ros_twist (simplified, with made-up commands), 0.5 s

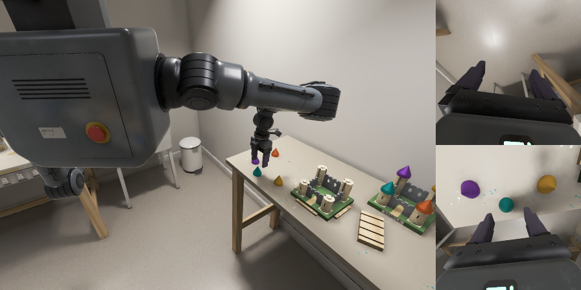R 380 -454 943, -1 1 -100, -82 -57 0, 64. L 420 349 876, 0 0 -100, 0 100 0, 94. Base. Camera -437 -318 1515, 86 6 -51, 5 -100 -3

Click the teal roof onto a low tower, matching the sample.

right_twist: {linear: {x: 0.005, y: 0.010, z: -0.023}, angular: {x: 0.00, y: 0.00, z: 0.00}}
right_gripper: {position: 0.064}
left_twist: {linear: {x: 0.000, y: 0.000, z: 0.000}, angular: {x: 0.00, y: 0.00, z: 0.00}}
left_gripper: {position: 0.094}
cmd_vel: {linear: {x: 0.000, y: 0.000}, angular: {z: 0.000}}
